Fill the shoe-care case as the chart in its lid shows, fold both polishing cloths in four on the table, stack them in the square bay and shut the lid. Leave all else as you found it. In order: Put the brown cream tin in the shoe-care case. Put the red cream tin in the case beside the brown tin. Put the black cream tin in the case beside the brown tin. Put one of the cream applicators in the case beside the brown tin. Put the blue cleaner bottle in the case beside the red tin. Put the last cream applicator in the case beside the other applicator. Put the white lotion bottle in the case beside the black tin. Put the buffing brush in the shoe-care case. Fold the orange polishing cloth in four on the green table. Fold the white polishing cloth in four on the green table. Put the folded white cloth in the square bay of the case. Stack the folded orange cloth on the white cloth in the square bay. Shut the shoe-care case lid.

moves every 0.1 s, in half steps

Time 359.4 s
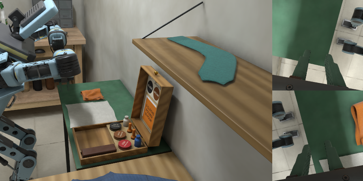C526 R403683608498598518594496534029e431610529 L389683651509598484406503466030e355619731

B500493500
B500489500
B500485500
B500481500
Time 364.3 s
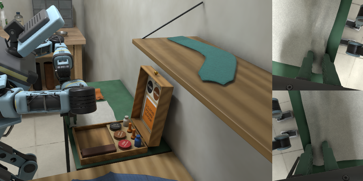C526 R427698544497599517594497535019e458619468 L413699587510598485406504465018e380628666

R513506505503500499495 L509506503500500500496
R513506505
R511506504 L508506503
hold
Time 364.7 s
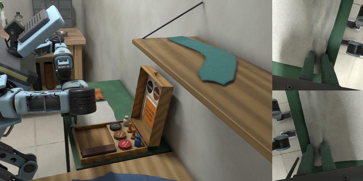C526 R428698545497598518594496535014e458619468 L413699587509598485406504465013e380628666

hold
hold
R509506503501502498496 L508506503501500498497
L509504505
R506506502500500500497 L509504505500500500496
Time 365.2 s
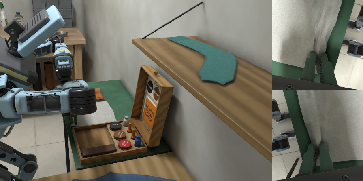C526 R429698545497598518594496535009e458619468 L414699587510598485406504466010e380628666

R508506503 L507504505500500500497
R504506501500500500497
L504504501502500501497
R504506501
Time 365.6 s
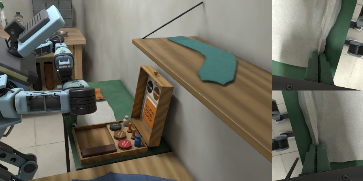C526 R429698545498598518594496535002e458619468 L415699588510598485406504466002e380628666

R506506502500500500506 L503504503
R506504502
hold
L504504501500498500506
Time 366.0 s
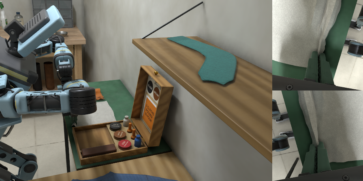C526 R429698545497598518594496535002e458619468 L415699588510598485406504466002e380628666

hold
L503504503500500500500
hold
hold
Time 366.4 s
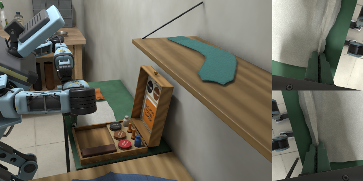C526 R429698545497598518594496535002e458619468 L415699588510598485406504465002e380628666

hold
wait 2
R508498503 L505496504
R509490503498500499500 L507488505
R512478502 L509476503
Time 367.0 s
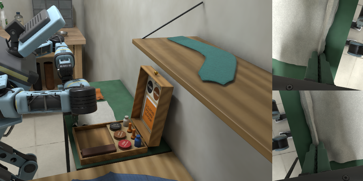C526 R431697546498598517594496535002e458619468 L416697588510598485406504465002e380628666

R512468502497500501500 L513468505499500502500
R516464504 L515464505
R519464507497500501500 L518464509501500503500
R523468506495500502500e495476502 L522468510501500504500
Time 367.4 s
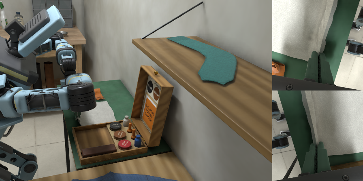C526 R434689547497599516594498535002e457615467 L420689590508599485406502465002e380624666

R525470507495500502500e497484503 L524468509e501480496
R527472508495500502500e497488508 L526470510499500504500e503480492
R531474509495500502500 L530474511501500504500
R535478510493500502500 L532480512500500506500
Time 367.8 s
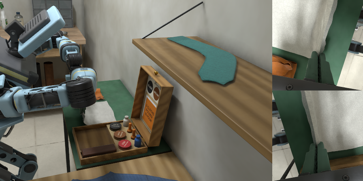C526 R441683549495599512594501535002e456612468 L426683592505599484406499465002e380620665

R535482508492500504500 L534482512498500506500
R537486509492500504500 L536484513498500506500
R536488511492500504500 L538488514500500506500
R538492512492500505500 L538492514500500506500
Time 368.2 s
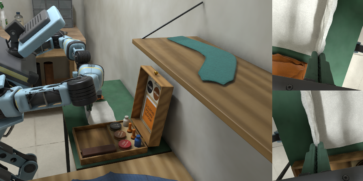C526 R448680551492599507594505535002e456611472 L433680594501599483406495465002e383620663

R539496510492500505500 L538496514499500508500
R539498510492500505500e501500526 L538498514499500508500
R540502512492500505500 L538502514499500508500
R538506512492500504500 L537506515500500506500
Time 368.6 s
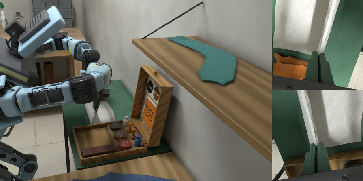C526 R456679554487599502593512534002e457612477 L441679597495598482407488466002e388621660

R539510510492498504500 L537510515500500506500e521500482
R537514509492498505500 L538514514499500508500
R537518509492500505500 L538516514499500508500
R535522508492500505500 L535520515499500508500
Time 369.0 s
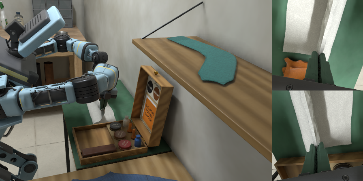C526 R465682557482598496592518534002e458616484 L451682600488597480408482466002e393623655

R535522508492500505500 L533522514499500508500
R531524507492498504500 L530524511500500506500
R528522506493498502500 L526522511501500504500
R520518503493500502500 L518516509501498504500
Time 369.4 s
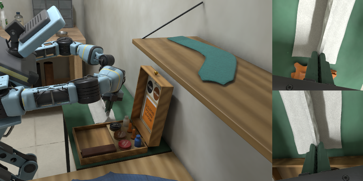C526 R472687559479597491591523534002e458621492 L457687601483596479409477466002e397627650

R514512503 L512512507
R508508501
R503504497498500499500
hold
hold
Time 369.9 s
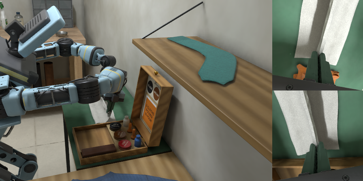C526 R473688560478597490591524534002e457622494 L458688602483596479409476466002e399628649

R504508499 L503508503501500503500
R506516500 L507516505
R511524500497500501500e499510515 L511524506
R515526501e498508518 L512526507499502502500
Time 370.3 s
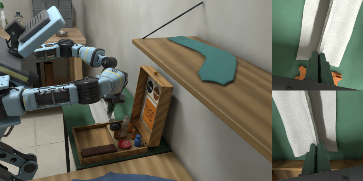C526 R474690560478597489591525534002e457624496 L459690602482596478409475466002e400629647

R514528503498498499500e498516516 L512528507
R513528500496498499500e498520516 L511528506
R509524499e498516510 L509524505502500501500
R509518499498500499500e498508510 L509516505
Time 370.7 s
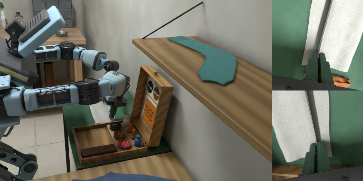C526 R476695561477597488590526534002e457627499 L462695603481596478409474467002e402632645

Re500508506 L503512503
L501504504502500501500
R501502498
hold
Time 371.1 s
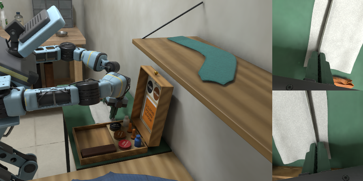C526 R477697561477596488590526534002e457628500 L463697603480596478409474467002e402633644

R503502497498500499510 L499502502502500501510
R505502498499500497506 L501502503503500499506
R506502500502500494513 L505502504504500495513
R509500503503500491500 L507502505503500492500
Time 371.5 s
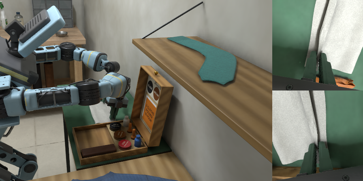C526 R478697561479597488591524534011e457628500 L463697604482596479409476467011e402633644

R511500504503502491517 L509502503503498491517
R511500504503502491500 L511502504503498491500
R509500503503500491506 L511500504503500491506
R508500503503500492500 L508500503503500492500
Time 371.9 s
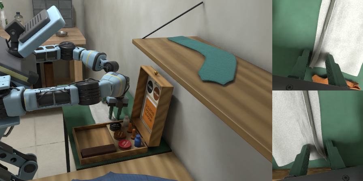C526 R480697562486598490593517534034e457627498 L465698605489598481408483465034e401632646

R506500502502500494500 L506500502502500494500
R504500501 L504500501501500496500
hold
hold
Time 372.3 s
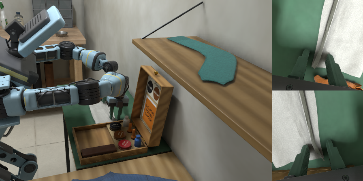C526 R481697562488599491593514534034e457626498 L466698605492598482407486465034e401632646

hold
hold
hold
R497500501
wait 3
R501486503501502498500 L500486500
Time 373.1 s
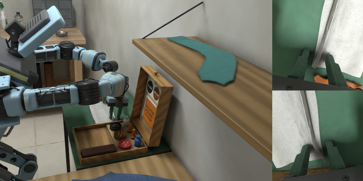C526 R481697562488599491593514534034e457626498 L466698605492598482407486465034e401632646

R501472503503504499500 L500472500502496501500
R497462503503510499500e499476491 L500462500502490501500
R492460504504516499500e500470489 L500460500504486501500
R487468508507524498500 L499468502504478499500
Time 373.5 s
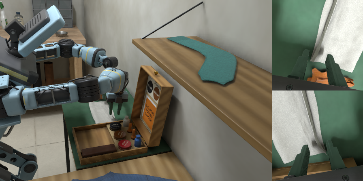C526 R480690563489599495595513528034e457621496 L466690605492598484410486459034e401628646

R482482508510530497500 L496482501506472502500
R480490510510532495500 L495490502508468503500
R480492510510534495500 L497494501508466503500
R480492510510536495500 L497496503508466503500
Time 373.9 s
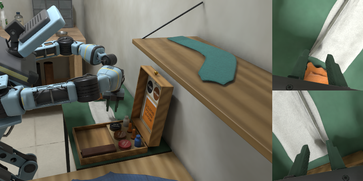C526 R476687565492600504600508504034e457618490 L466687605494599487422488438034e400625647

R479492511511536493500e499478480 L495496502507468505500
R480494510511536493500e497474480 L495494502507466505500
R478494509511534493500 L496494501507466505500
R478492509509534493500 L496496501507466505500
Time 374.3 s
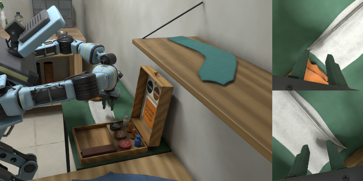C526 R472685567498599512598504481034e457614486 L465686606494599491439489422034e400623647

R480494510507536492500 L496496501506466506500e502484494
R479494511508536490500 L495494502504466506500
R477494511508534490500 L495494502504466506500
R476492513507534492500 L495496502504466506500
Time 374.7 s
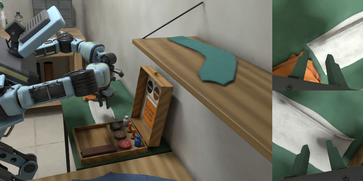C526 R466684569511598518588499453034e456609485 L463685606491599494465491407034e400620645

R477494515505532491500 L497496501504468506500
R485498512502520494500e500504511 L499496502502480505500
R496500505501508498500e512538496
Re516554485
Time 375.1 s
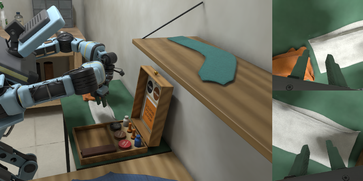C526 R463683571518597517579497439034e456610487 L463684607489599494480492402034e401619645

Re515558488
Re513556488
Re509556493
Re508562496
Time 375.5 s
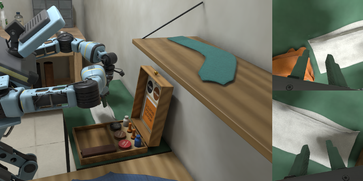C526 R463683571517597518580497439034e459623485 L463685606489599494479492402034e401620645

R496500505501504498500e504550501 L500498500500496500500
R483502524504518495500e499528527 L496500501501482504500
R468504546505530493500e494504553 L495502502502470507500
R459508562505534491500 L493506502502466507500
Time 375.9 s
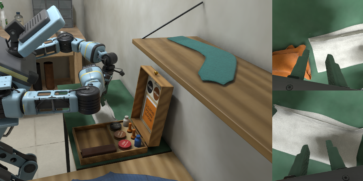C526 R461683575521596518574496432034e459630491 L463684606487599494489492401034e401619644

R456508569503534491500 L495506502500466506500
R454510573503534491500 L493508502500466506500
R456510574503534491500 L493510502499466508500
R459508566503532491500e462498588 L493510502498468506500
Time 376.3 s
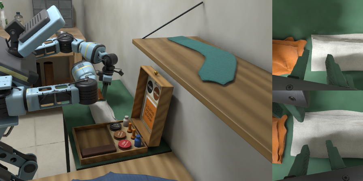C526 R451685590532594513553493415034e453631511 L461686607484598491515493401034e401620645

R464508557503528492500 L495508502499472504500
R474504544502520494500 L496506501499480504500
R484504526501512496500 L497504501499488504500
R494502511
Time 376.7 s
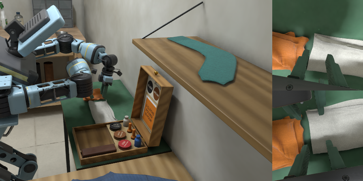C526 R444687602539592507535492407034e446631525 L460688607483598486534493406034e400621646

hold
R500500500500500500500
hold
hold
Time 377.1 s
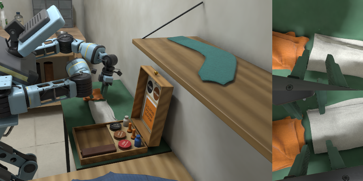C526 R444687602539592507534492406034e445631525 L460688607482597486535493406034e400621646

R500506500 L500506500
R502512501 L499514497
R502518501 L499520497
R503524499 L499524497
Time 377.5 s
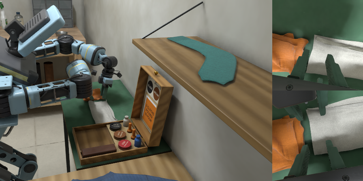C526 R444689602539592507535492406034e445632525 L460690607482597486534493406034e400622646

R503528499 L499528497
R503528499502500501500 L499530496
R502526501 L499528497
R502524501 L499524497
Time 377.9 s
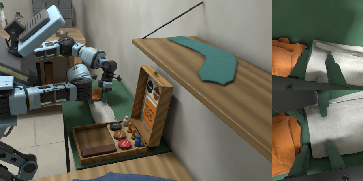C526 R445696602539592508535493406034e446636525 L460697606482597486534493406034e401625646

R502518501 L498520499
R500512500 L498514499
R501506498 L500508500
hold
hold
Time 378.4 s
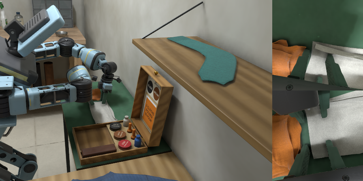C526 R445698602539592508535494406034e445638524 L459699606483598487534493406034e401627646

R501506496499500502496 L501508498498500499496
R502506494499500502493e503494497 L501508496498500499493
R503504492497500501494 L503508491498500499496
R505504491498500499495 L504508489498500499495
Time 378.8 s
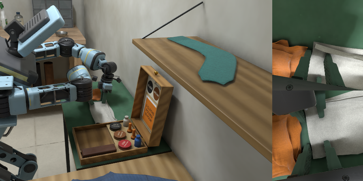C526 R445698602539592508535494406026e446637524 L459699606483598487535494406027e401627645

R505504491 L505506487
R505504493 L502506488
hold
hold
L499506496498500499503
